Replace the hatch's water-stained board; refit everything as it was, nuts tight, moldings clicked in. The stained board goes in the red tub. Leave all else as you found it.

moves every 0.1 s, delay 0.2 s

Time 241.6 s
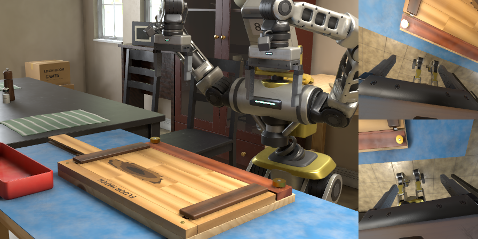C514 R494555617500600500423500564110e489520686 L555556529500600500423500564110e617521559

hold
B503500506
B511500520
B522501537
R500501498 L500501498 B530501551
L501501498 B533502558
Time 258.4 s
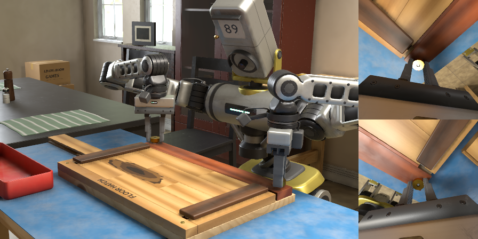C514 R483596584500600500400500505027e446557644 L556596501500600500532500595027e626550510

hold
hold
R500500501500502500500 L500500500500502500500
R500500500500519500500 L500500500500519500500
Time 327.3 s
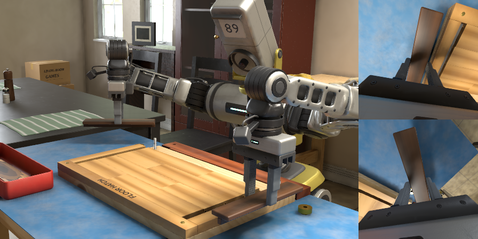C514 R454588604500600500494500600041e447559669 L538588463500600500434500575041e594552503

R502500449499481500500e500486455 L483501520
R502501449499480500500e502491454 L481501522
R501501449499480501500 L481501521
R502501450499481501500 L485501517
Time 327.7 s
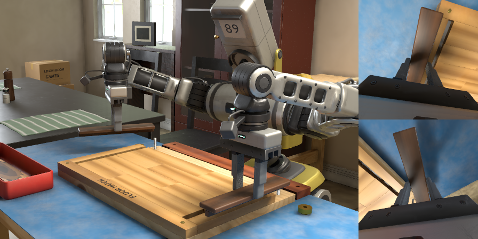C514 R455588582501600501465500594041e447553648 L531588470500600500434500575041e592551504

R502501454500482500500 L489501512
R501501464500485500500 L493504508
R501502475499489500500 L495506506
R500506486499494500500 L498508504
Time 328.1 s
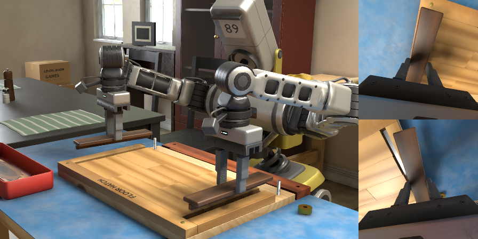C514 R456589562500600501440499580041e451552629 L525589477500600500434500575041e590551504

R500510493 L499509501
R500512497 L500510499
R500511499 L500508500e501500500
R499507500 L500504500
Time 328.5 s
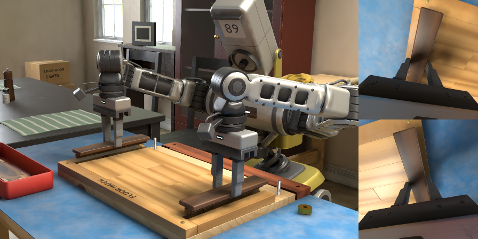C514 R456592556500600500434500575041e451554626 L524593478500600500434500575041e590553503

hold
L500500500
hold
R500500501
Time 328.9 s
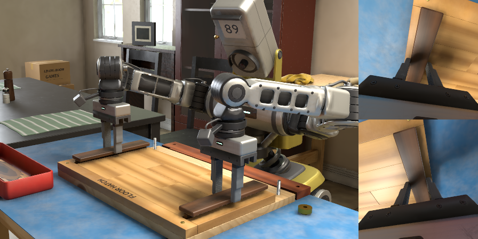C514 R456594556500600500434500575041e451555626 L524594478500600500434500575041e590553504

R500503501 L500503500
R500506500 L500506500
R500508499 L500508500
R500508500 L500508500
R500511500 L500511500
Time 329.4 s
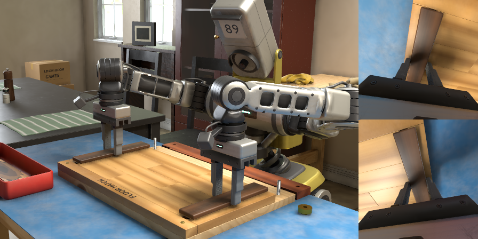C514 R456596556500600500434500575041e451556626 L524596478500600500434500575041e591553503

R500512500 L500512500
R500508500 L500509500
R500504500 L500504499
R500501500 L500501499
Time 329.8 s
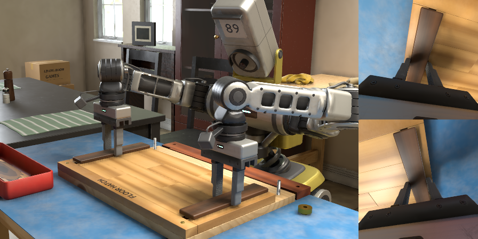C514 R456596556500600499434500575041e451556627 L524596478499600499434500575041e591554503

R500498500 L500498499
R500497500 L500497500
hold
hold
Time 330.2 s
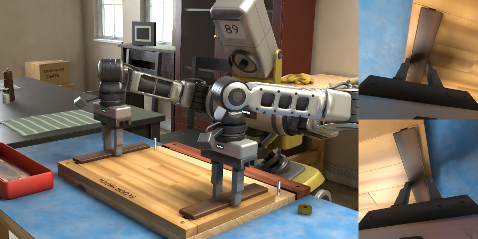C514 R456596556500600500434500575041e451556627 L524596478500600500434500575041e591554503

R500500500500500500500 L500499500
hold
hold
hold
L500500500
hold
hold
hold
R500500500500500500519 L500500500500500500519
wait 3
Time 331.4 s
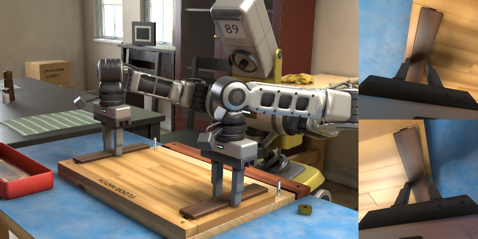C514 R456596556500600500434500575059e451556627 L524596478500600500434500575060e591554503

R500498500 L500498500
R500489500 L500489500
R500481501 L501480500
R503480504 L504480502
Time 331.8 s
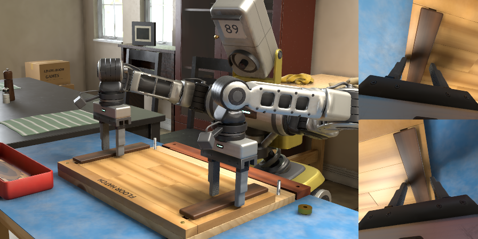C514 R456594556500600500434500575060e451555626 L524594478500600500434500575060e591553503

R506484508500502500468 L509485505500498499468
R509491512500511500500 L513492507500489499500
R512497517500522500500 L518497509500478500500
R519501527500531500500 L529500514500469500500
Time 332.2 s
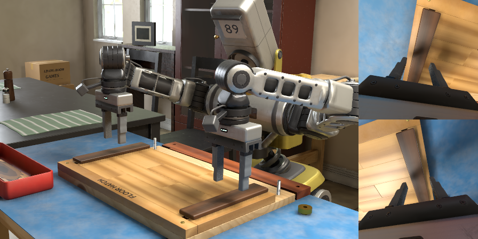C514 R458587559500600500440500580029e451552629 L528587480500600500429500570028e593550504

R526502536500537500500 L540501520500463500500
R529501540500539500500e496493534 L545502523500461500500e548505505
R529501541500540499500e498491534 L545502523501460500500e547507508
R529502542501541499500e500492533 L545501523501459500500e544511509
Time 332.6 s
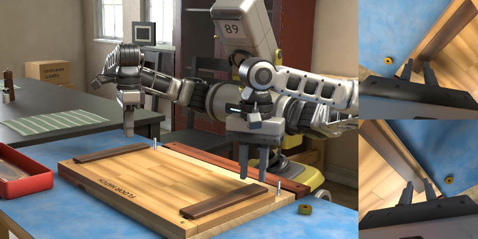C514 R468588573499600499487501599028e449550641 L543588488500600499403500526028e611552505

R530502541501541499500 L545502523501459500500e542514511
R530502540500540499500 L544502523501460500500
R527502538500538500500 L541502522501463499500
R520502529501532500500 L531502516500468499500
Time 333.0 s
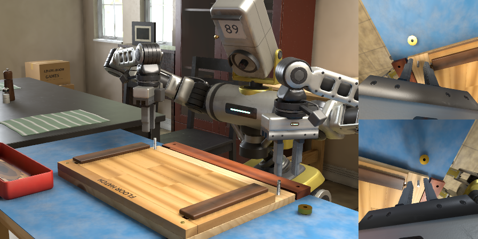C514 R481589591500600499546501589028e449547655 L563589498499600500406499466028e630558510

R514503519501525499500 L521503510500475499500
R509509512500514499500 L515509507501486499500
R506514509 L510514506
R504516505 L505516503
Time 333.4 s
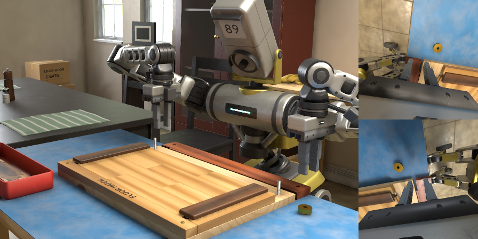C514 R488591601500600500575500566028e450546662 L573591503500600500425500434028e638565513

R501515502e499503501 L502515500
R500509500
L500502500
hold
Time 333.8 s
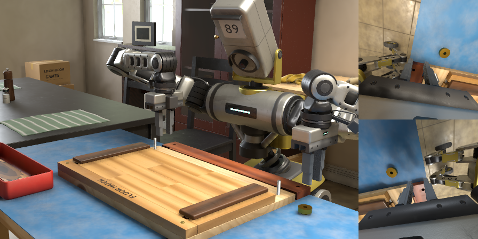C514 R488597603500600500575500566028e450548663 L575596504501600500425501434028e641568515

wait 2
R500508500 L500509500
R501516500 L500517500
R501519500 L499519501500500501500
R501517499 L499516501
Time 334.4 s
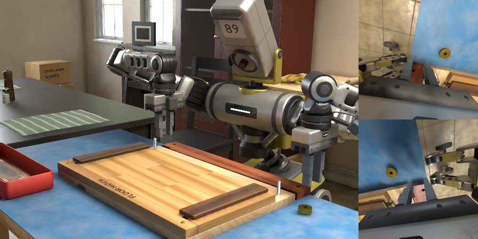C514 R489599603500600500575500566028e449549663 L575599504501600500425501434028e641570515

R503511497 L498512503
R504506496 L497507504
R505503495 L496503505
R505501494 L495501506
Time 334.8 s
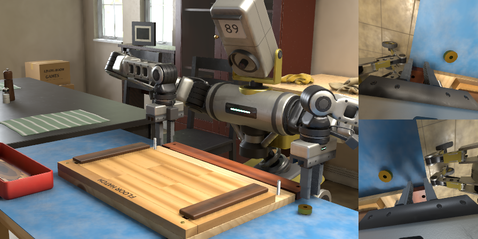C514 R490605602500600500575500566028e448551660 L574605505500600500425500434028e642571515

L496500504
hold
hold
R503489495 L496489505
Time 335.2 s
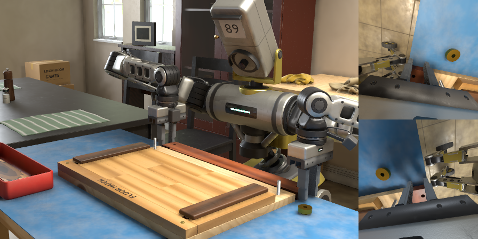C514 R490606601499600501575500566028e448550659 L573606506501600499425500434028e642571515

R503478495 L496478505
R504470495e506486501 L496471504
R504469495e507485501 L496470504
R502474494 L495474503
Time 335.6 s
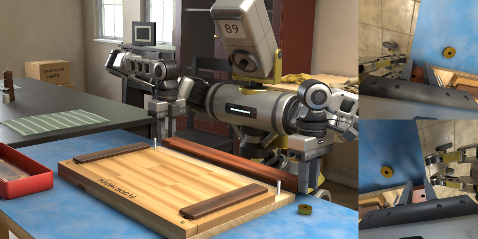C514 R490598601499600501575500566028e449547659 L573598506501600499425500434028e640568514

R500480492 L493480502
R496487489 L488488497
R491493485 L483494493e489485496
R485498479 L478498488
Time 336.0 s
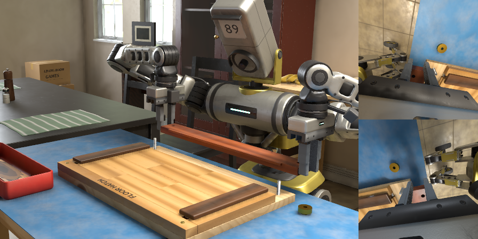C514 R489590600499600501575500566028e451544659 L572590504501600499425500434028e637564513

R481499476 L474498486
R483500478 L475500486
R486500481 L478500489
R492502485 L484503494
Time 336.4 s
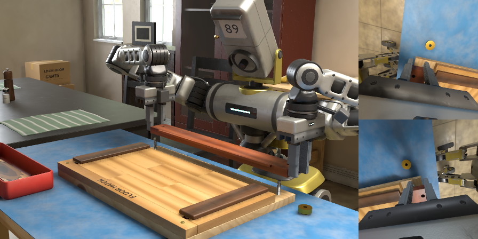C514 R480590592499600502575500566028e450546656 L563590497501600500425500434028e630558510

R497505490 L490505499
R501507493 L494507502
R503508495 L495507503
L496505504
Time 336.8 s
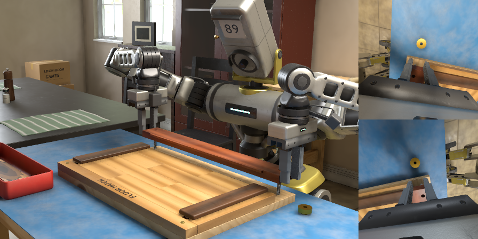C514 R477592589499600501575500566028e449548654 L560592494501600499425500434028e627558509

R504500496 L496501505
hold
hold
R504505496e501499499 L496505504
R504511496e500501499 L496511504
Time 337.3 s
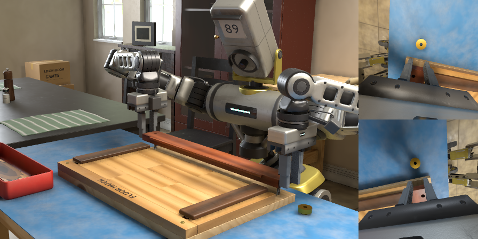C514 R477594589499600501575500566028e449548654 L560594494501600499425500434028e628558509

R504512496 L496513505
R503511496 L496511505
R504510496 L496509505
R504508496 L496508504
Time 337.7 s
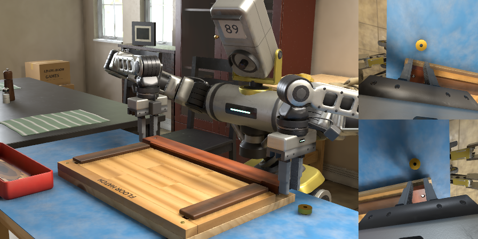C514 R477599589499600501575500566028e448550654 L560599494501600499425500434028e628560509

L496504504
hold
hold
R500500500 L500499499
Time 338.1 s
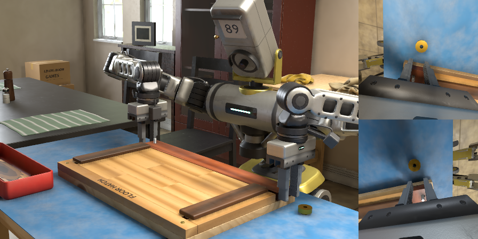C514 R477601589499600501575500566028e448551654 L560601494501600499425500434028e629561509

R496499504 L504496495
R494495506500500499500 L507491492
R494491506 L506487493500498500518
R495488506 L505488494500491500500
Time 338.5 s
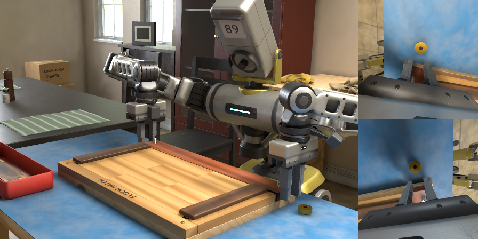C514 R475600591500600500575500566028e448551657 L561599492500600500425500434028e630562509

R495488506500498500518 L504492495500481500500
R496492504500489500500 L504496496500466500500e502497502
R497497503500478500500 L503498497500454500500e502496502
R497499503500467500500 L503499497500448500500
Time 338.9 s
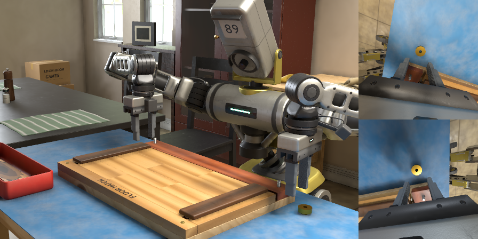C514 R473596593500600500570500571046e448551659 L563596490500600500447500415046e630561509

R497499504500460500500e499504503 L503500497500446500500
R497500504500457500500e499505504 L503501497500445500500
R497501505500457500500e498507504 L503501497500445500500
R496501505500456500500e498508504 L504501496500445500500
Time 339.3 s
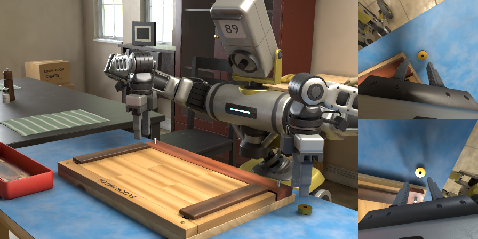C514 R472595594500600500522500598046e447553661 L565596489500600500525500403046e631560510

R496501505500457500500e498508505 L504500496500445500500
R496501505500460500500e499507504 L504501496500446500500
R497501504500464500500e499505503 L503501497500449500500
R498501503500472500500 L502501498500461500500
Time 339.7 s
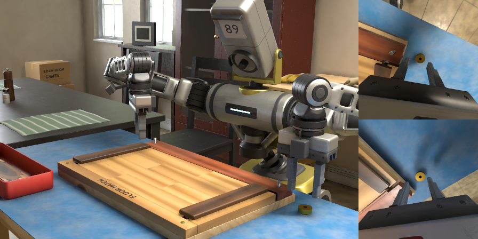C514 R470596597500600500459500591046e447557663 L566596487500600500588500452046e632561510

R498500502500482500500 L502500498500474500500
R499500501500491500500 L501500499500487500500
L500500500500496500500
hold
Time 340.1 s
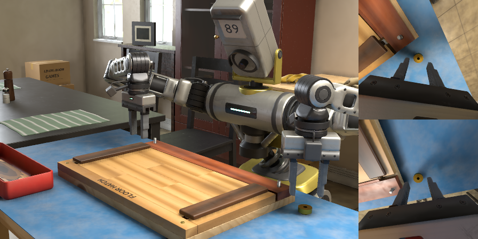C514 R469596597500600500434500575046e446558664 L567596486500600500600500493046e632561511

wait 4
R501500500
hold
hold
hold
R500510500 L500510500
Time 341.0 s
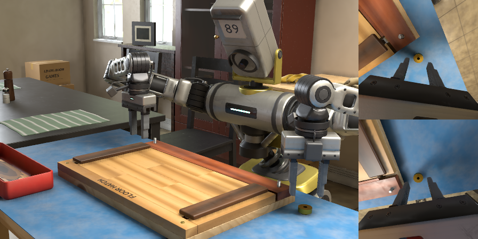C514 R470596597500600500434500575046e446558664 L567596486500600500600500493046e632561511

R500519501 L500519500
R500521500 L500521500
R500517500 L501516500
R500511500 L500511500
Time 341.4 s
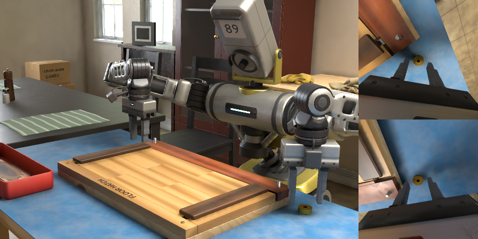C514 R470602598500600500434500575046e446561664 L567602486500600500600500493046e633563511

R499505500 L500506500
R500502500
hold
R500500500
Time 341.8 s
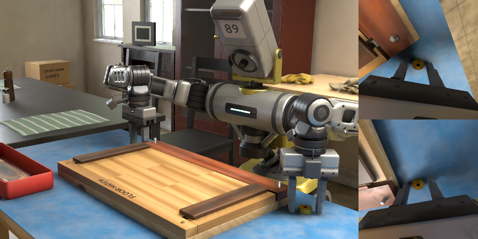C514 R470606598500600500434500575046e445562664 L567606486500600500600500493046e634564511

R500500500500500500460 L500500500500500500460
R500500500500500500460 L500500500500500500460
R500500500500500500460 L500500500500500500460
R500500500500500500490 L500500500500500500490
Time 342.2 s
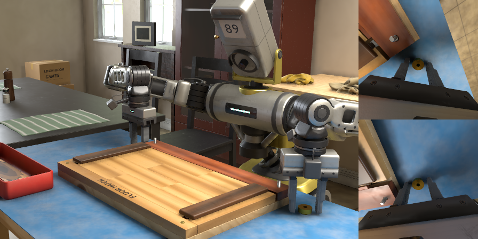C514 R470606598500600500434500575027e445562664 L567606486500600500600500493027e634564511

R500500500500500500490 L500500500500500500490
R500500500500500500490 L500500500500500500490
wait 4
R500488500 L500488500
R500475500 L500475500
R500469500 L500468500e494486500
R500469500e503486497 L499469500
